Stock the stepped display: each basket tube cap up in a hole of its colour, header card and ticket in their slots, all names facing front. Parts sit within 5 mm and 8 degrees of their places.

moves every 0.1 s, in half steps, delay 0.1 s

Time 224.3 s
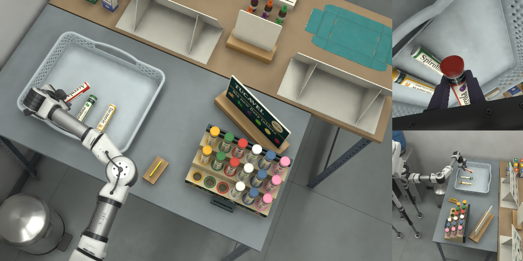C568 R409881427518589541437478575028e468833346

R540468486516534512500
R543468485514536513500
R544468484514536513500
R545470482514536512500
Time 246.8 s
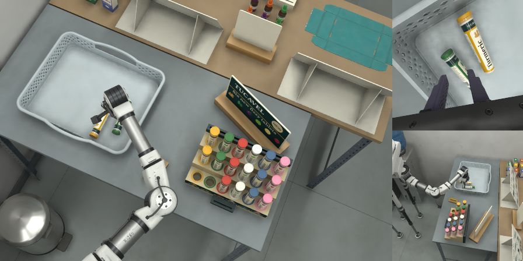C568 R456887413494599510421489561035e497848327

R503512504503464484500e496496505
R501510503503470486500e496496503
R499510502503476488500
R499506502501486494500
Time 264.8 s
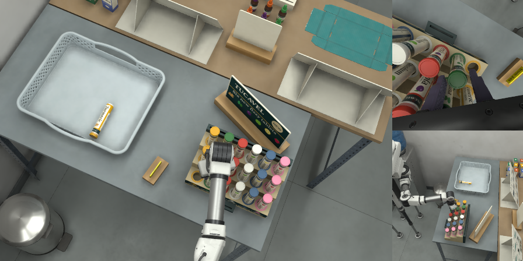C568 R541869356500600500404500473042e523820267

R500496500
R500478500
R500460500
R500450500
R500456500
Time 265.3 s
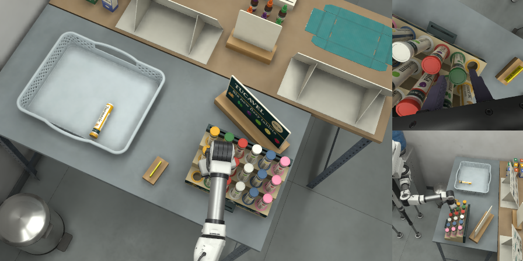C568 R541865356500600500404500473042e522818267

R500472500
hold
hold
hold
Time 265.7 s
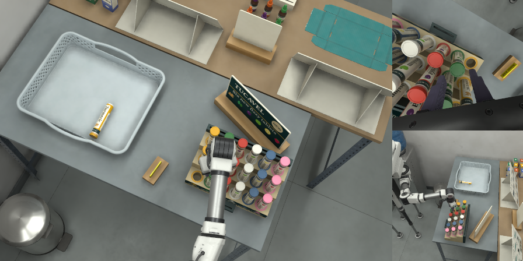C568 R541859355500600500404500473042e521815268

R479474506504488500493
R458452513510476498500
R443450517515466496500
R442470518515462496500
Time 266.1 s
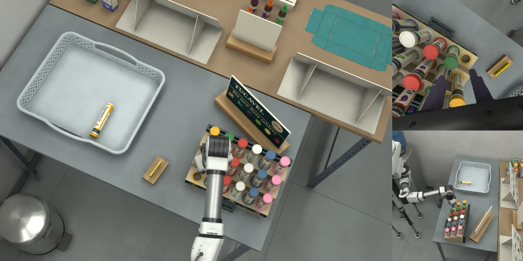C568 R536853357501600505407503462042e521813267

R444488519513462495500
R447500521510462494500
R449506522509460491500
R451510523509460491500
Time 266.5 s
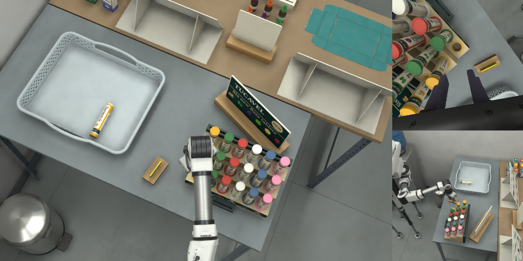C568 R524851361503599514421511439035e521813265

R455512523507460490500
R461514521505460489500e505518513
R463514522503460488500
R464514523503462488500
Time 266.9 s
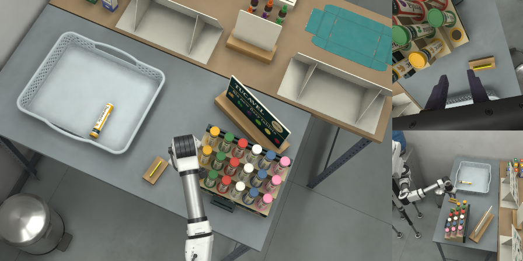C568 R516853366506598519443519420035e522815266

R467514522502462487500
R470514521499460488500
R472514522497460487500
R473514523498462486500
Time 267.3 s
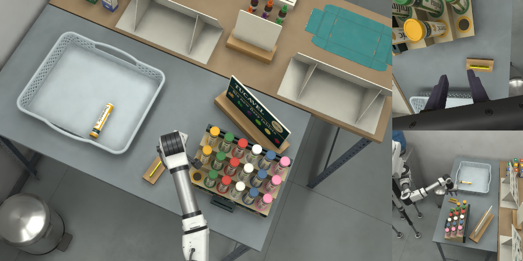C568 R509856370508597522469523408035e522817270

R473514523498462486500
R474512521498462486500
R475512519495460487500
R477514520495460487500
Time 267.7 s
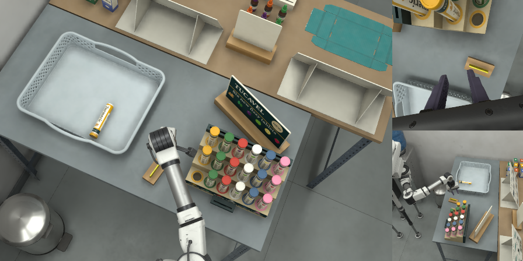C568 R504859375512597523497523403035e521817275

R479514521495462487500
R479512521495462487500
R480510519494462486500
R480510519494462486500
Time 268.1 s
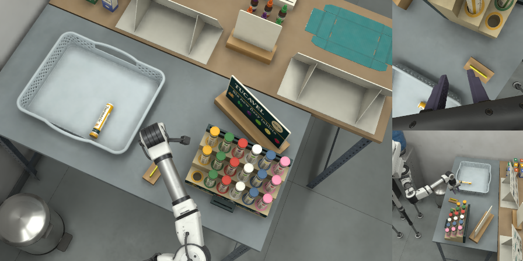C568 R499861379515596523526518405035e520817280

R480510517493462488500
R482510518493462488500
R482510518491462487500
R480510519491462487500
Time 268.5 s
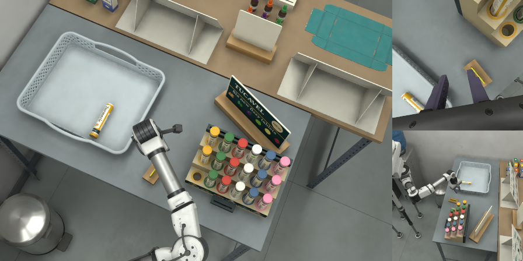C568 R496863383518596522552509415035e519817286

R480510517491462487500
R483508516493462488500
R483508516492462489500
R483508516490462488500
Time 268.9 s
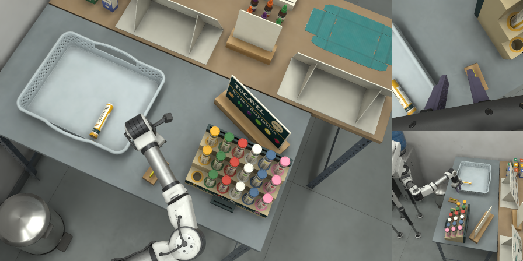C568 R492865387521595521573499432035e517816291

R480510517490462488500
R480508517490462488500
R481508515490462488500
R484508514490460488500
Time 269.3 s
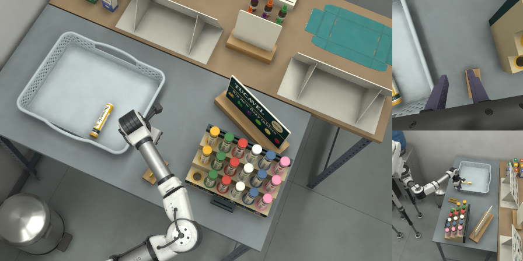C568 R488867390523595520588488455035e515816297

R482508514490460488500
R481506515489462490500
R481506515489462490500
R482506514489462490500
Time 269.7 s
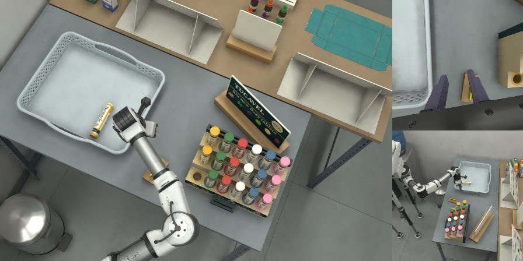C568 R484869393525595519596478482035e512815301

R480506513489462490500
R480506513491462491500
R480506513491462491500
R480506513489460490500
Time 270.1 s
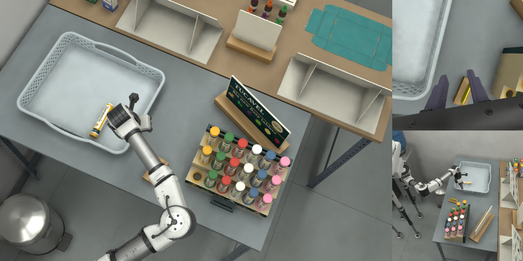C568 R481870396526595519595471510035e510815305

R480506513489460490500
R480506513489462490500
R480504513491462491500
R480504513491462491500
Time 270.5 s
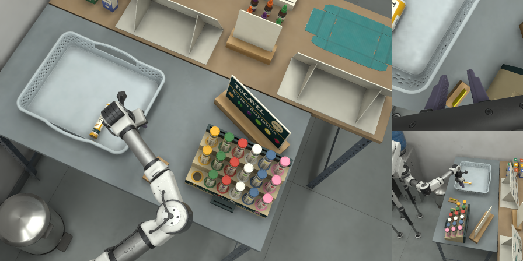C568 R476871398527594519587467538035e508815309

R479504510488460492500
R479506510488460492500
R479506510490462493500
R479506512491462491500e490508515
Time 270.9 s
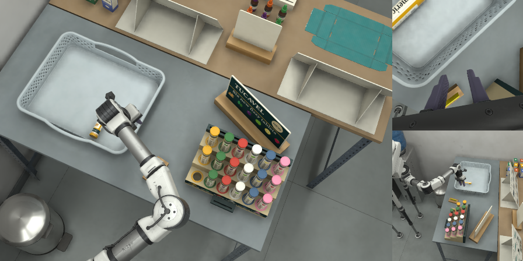C568 R472872401527594520570466563035e505815312

R479504510491460491500
R478504509490460493500
R476504508490460493500
R476506508491462491500
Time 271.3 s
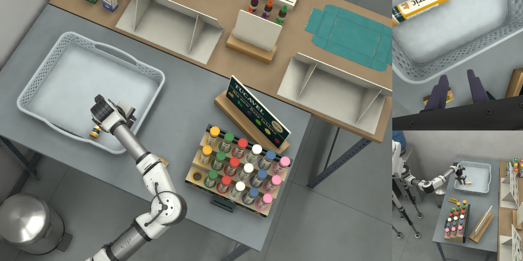C568 R468873403527594521548468582035e503816315

R475506510491462491500
R475506510490460493500
R478504509492460494500
R477506506493460492500
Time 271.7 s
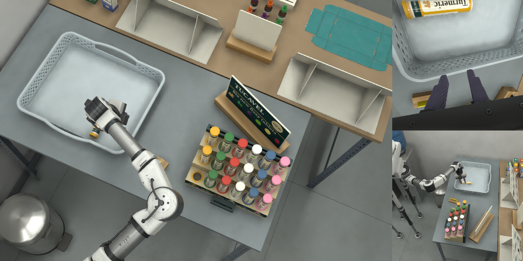C568 R463874405526594522521472594035e501816318

R474506507493460492500
R474506507493460492500
R476506508493460492500
R474506507493460492500
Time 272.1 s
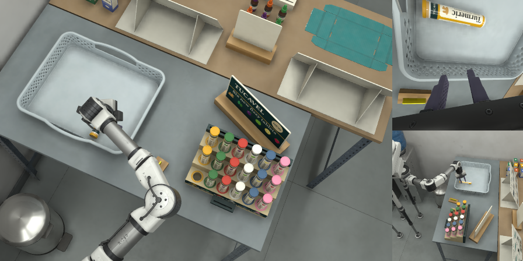C568 R458875406525594524493477597035e499816320

R472506506493460492500
R472508506493460492500
R475508506495460493500
R472508506495460493500
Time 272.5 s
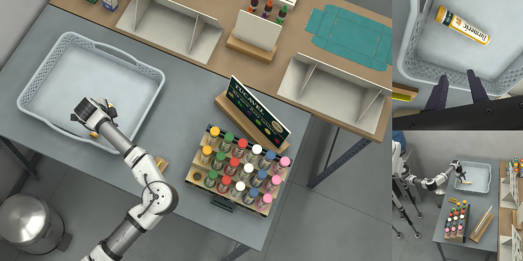C568 R452877408523594526464483592035e497817323

R472510506495460493500
R471512506495460493500
R471512504495460491500
R473510505497464492500
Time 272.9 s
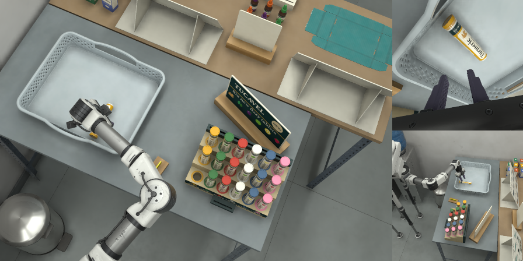C568 R447879409520594529439489578035e496818324

R483508503498476495500
hold
R500500500
hold
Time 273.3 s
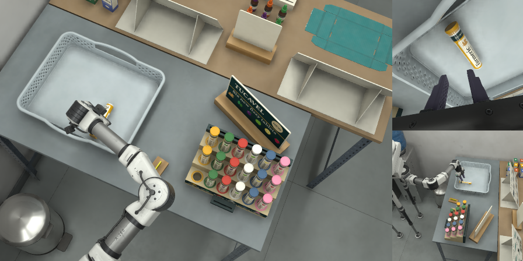C568 R444880410519593531428492569035e495818326

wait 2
R490514502499484497500
R478528505498468495500
R469538505497460492500
R468538502497460492500
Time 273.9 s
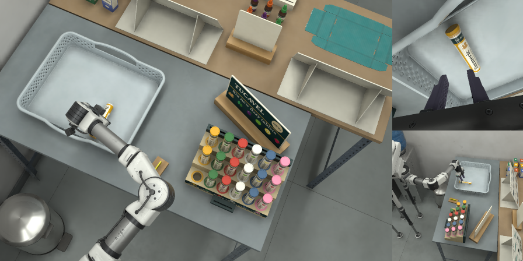C568 R442883410518593532421494561035e494819326

R472536502497466492500
R479528501498474495500
R487514503499484497500
R496506500
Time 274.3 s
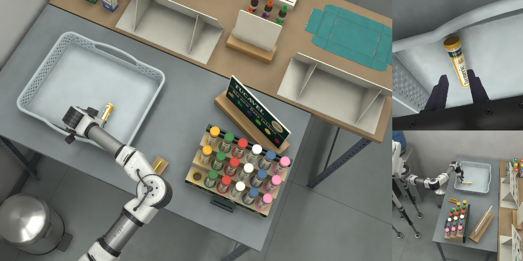C568 R436890411515593534409499541035e493823329

hold
hold
hold
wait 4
R500522500
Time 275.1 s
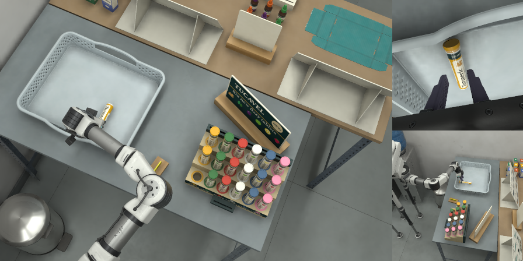C568 R436890411514593534407500538035e493823329

R501546503
R501556503
R501550503
R498544499
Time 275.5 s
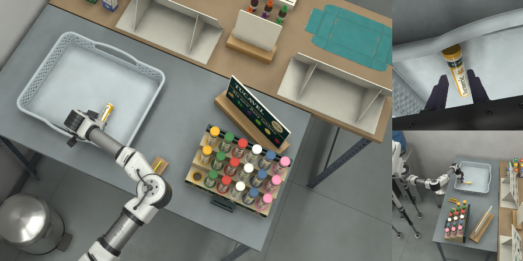C568 R436898411514593534407500538035e493826330

R498538499
R500524500
hold
hold
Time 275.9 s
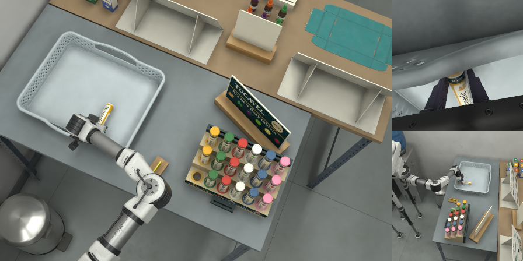C568 R436905411514593534408500538035e492830331

hold
R500500500500500500465
hold
hold
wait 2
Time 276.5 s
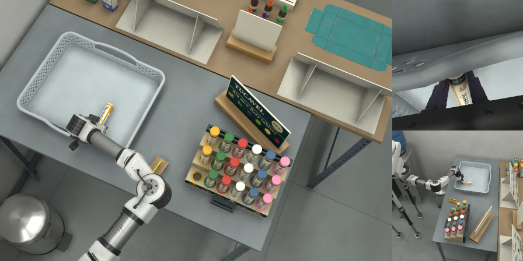C568 R436905411514593534408500538029e492830331

hold
R500482500
R500448500e503480495
R504424500502506501500
R513418497500514504500
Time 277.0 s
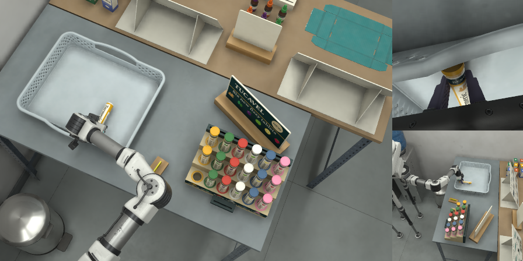C568 R436901411514593534408500538028e493828330

R522434495500524509500
R529454494500532513500
R533472492499538515500
R534476490499538515500
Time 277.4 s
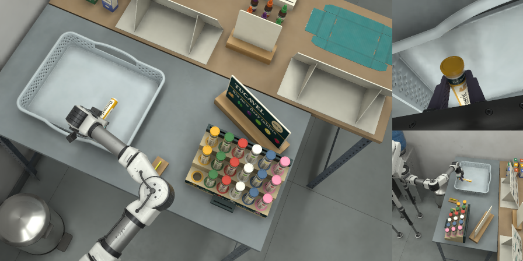C568 R440888410514594533415494552028e495823327

R535476488502538514500
R533474487504538515500
R531474486504540515500
R531474486505540513500
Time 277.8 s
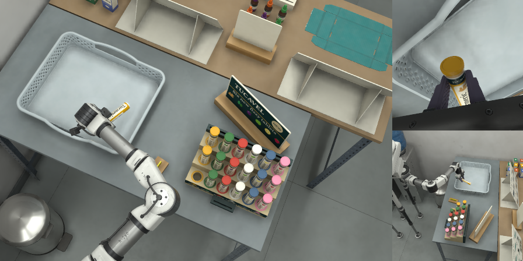C568 R447883408512595530433485572028e499822322

R531476486505538513500
R531474486505538513500
R530474484505538513500
R528474483507538512500
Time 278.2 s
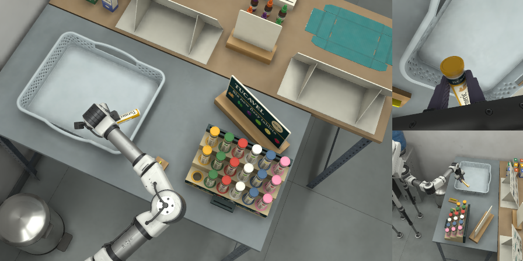C568 R453878405510595530457477587028e504820316

R528476483509538513500
R528476483509538513500
R531476482509538513500
R529476481509538513500e521498466
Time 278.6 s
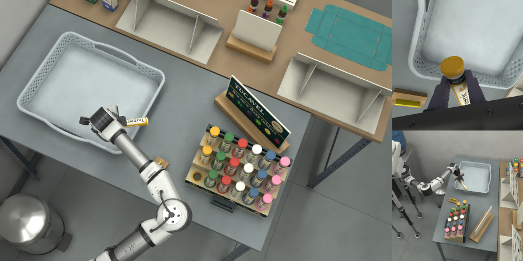C568 R459873401510594533485469594028e508818310

R530476479509538513500e522502464
R530478479510538512500
R530480479512536512500
R530478479512536512500
